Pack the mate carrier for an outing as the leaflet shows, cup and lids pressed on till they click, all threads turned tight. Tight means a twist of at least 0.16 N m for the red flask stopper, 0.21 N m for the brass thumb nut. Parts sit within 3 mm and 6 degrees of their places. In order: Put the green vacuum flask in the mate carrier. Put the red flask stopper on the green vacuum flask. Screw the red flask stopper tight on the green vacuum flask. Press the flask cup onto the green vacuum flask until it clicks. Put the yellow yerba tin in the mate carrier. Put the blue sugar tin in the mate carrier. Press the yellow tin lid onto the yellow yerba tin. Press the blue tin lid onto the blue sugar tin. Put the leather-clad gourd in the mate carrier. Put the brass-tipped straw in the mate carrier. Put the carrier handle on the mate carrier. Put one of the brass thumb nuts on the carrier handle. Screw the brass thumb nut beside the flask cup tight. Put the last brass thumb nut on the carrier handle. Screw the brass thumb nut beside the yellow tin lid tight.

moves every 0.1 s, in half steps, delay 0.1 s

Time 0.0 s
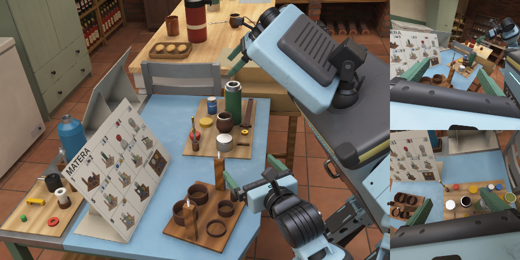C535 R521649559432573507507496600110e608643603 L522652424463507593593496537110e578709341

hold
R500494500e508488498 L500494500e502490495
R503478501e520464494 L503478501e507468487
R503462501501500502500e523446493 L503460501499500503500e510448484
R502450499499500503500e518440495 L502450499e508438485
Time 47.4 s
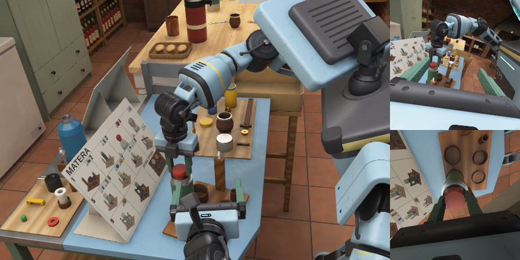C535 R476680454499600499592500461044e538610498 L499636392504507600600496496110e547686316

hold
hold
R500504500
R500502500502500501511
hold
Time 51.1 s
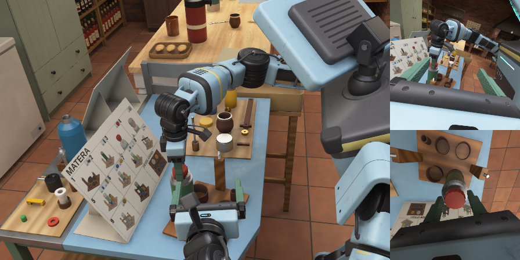C535 R477680454499600499499499400055e534627506 L499636392504507600600496496110e547686316

R500500500500500500460
R500500500500500500460
R500500500500500500460
R500500500500500500490
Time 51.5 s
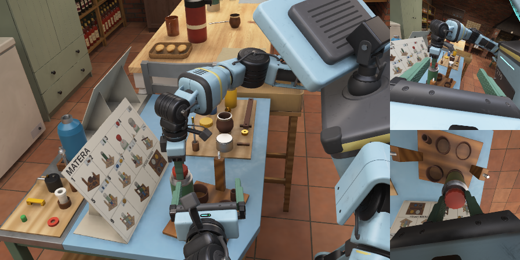C535 R477680454499600499500499400044e534627506 L499636392504507600600496496110e547686316

R500500500500502500490
R500500500500502500490
R500500500500500500500
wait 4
R500504500500516500500
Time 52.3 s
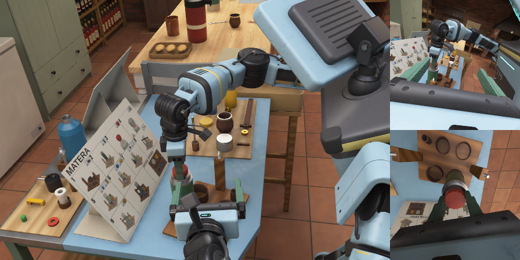C535 R477680454499600499500499400044e534627506 L499636392504507600600496496110e547686316

R500508500500538500500
R500508500500566500500
R500508500500590500500
R500508500500602500500e501490498
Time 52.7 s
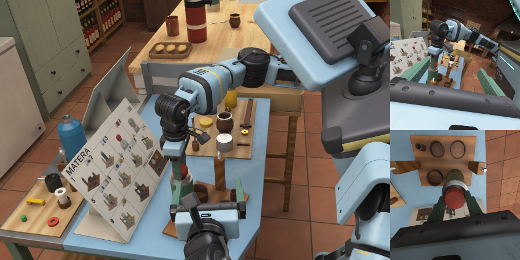C535 R477680454499600499472499404044e534626506 L499636392504507600600496496110e547686316

R500508500500606500500
R500508500500606500500
R499508502500604500500
R499508502500604500500
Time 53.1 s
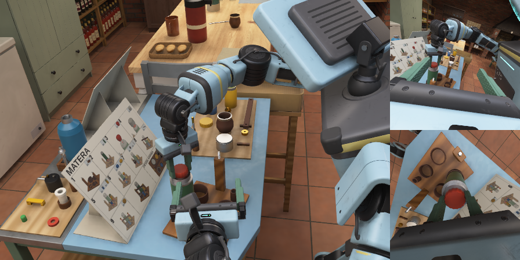C535 R476680454499600499408499461044e534624505 L499636392504507600600496496110e547686316

R500508500500604500500
R500508500500604500500
R502508501500606500500e504484498
R502508501500606500500e504484498
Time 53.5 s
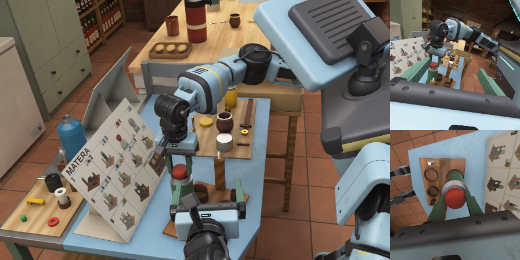C535 R476680454499600499404499529044e534623505 L499636392504507600600496496110e547686316

R500508500500604500500
R500508500500604500500
R500508500500600500500
R502512501500576500500
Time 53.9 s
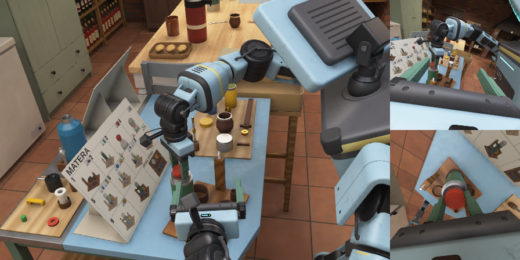C535 R476680454499600499462500593044e535620504 L499636392504507600600496496110e547686316

R502518501500552500500
R500522500500540500500
R500526500500538500500
R500528500500550500500
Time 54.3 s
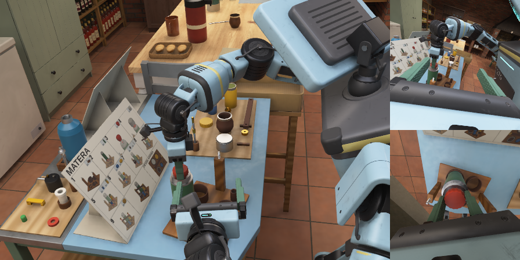C535 R476681454499600499498501600044e535619504 L499635392504507600600496496110e547686316

R503528500500564500500
R503528500500570500500
R500528500500570500500
R501528498500572500500e499496494
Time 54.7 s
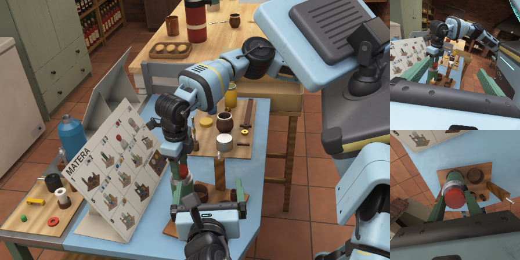C535 R476681454499600499547501588044e536617503 L499636392504507600600496496110e547686316

R501528498498572499500e501494496
R501528498498572499500
R501528498498572499500
R501528498498572499500
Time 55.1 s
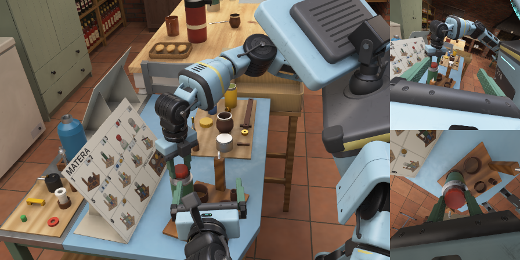C535 R476681455499600500586501552044e537614501 L499636392504507600600496496110e547686316

R501526498498572499500
R501526498498572499500
R501526498498568499500
R500526497500542500500
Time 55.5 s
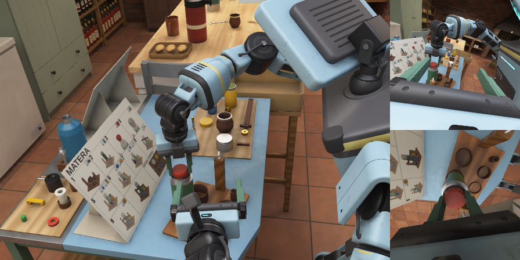C535 R476681455499600500600501507044e537613500 L499636392504507600600496496110e547686316

R500526497500516500500
hold
hold
R501526498500518500500
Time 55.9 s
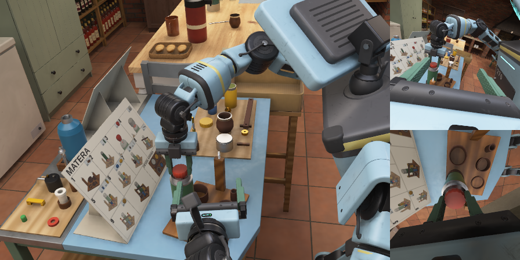C535 R476681455499600500599501489044e537613500 L499635392504507600600496496110e547686316

R501526498500532500500
R500526497500522500500
R498526499500508500500
hold
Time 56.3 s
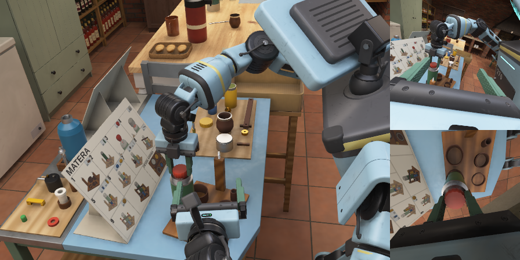C535 R477681454499600500597501475044e537612499 L499635392504507600600496496110e547686316

hold
R498526499500518500500
R498526499500532500500
R500526500500524500500
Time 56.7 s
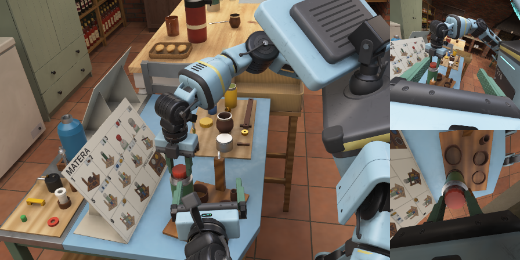C535 R476681454499600499594501466044e537612499 L499635392504507600600496496110e547686316

hold
hold
R500514500
R500504500500502500512
R500500500
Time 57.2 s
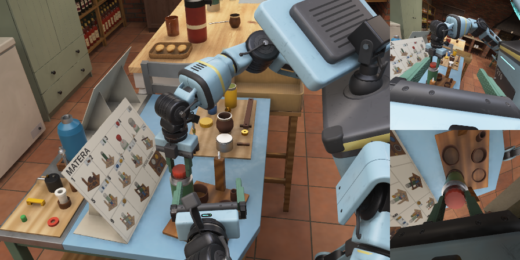C535 R477681454499600499592501460044e537611499 L499636392504507600600496496110e547686316

hold
hold
hold
hold
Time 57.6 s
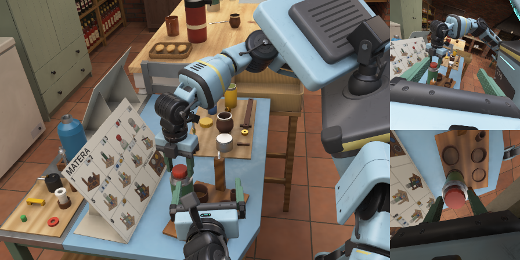C535 R477680454499600499591501459056e538611499 L499635392504507600600496496110e547686316

hold
hold
R500490500
R500476500
R502458504503494500500
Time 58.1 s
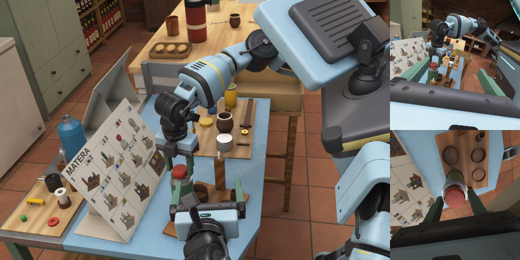C535 R476679454499600499591501459056e538611499 L499635392504507600600496496110e547686316

R506456512505486497500
R518488542508478496500
R531526576511474496500
R539536595514472496500e516482567
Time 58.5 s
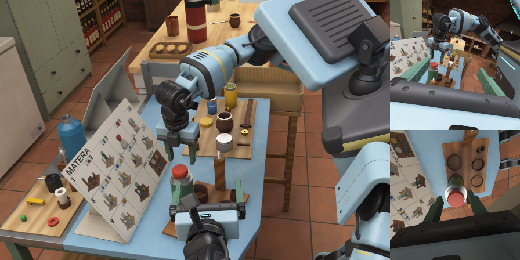C535 R480675463501600506596501474056e540606506 L499636392504507600600496496110e547686316

R539528598514468496504e526476567
R542520598515466497500
R541516599515466497510
R541518599517464498500e529500579
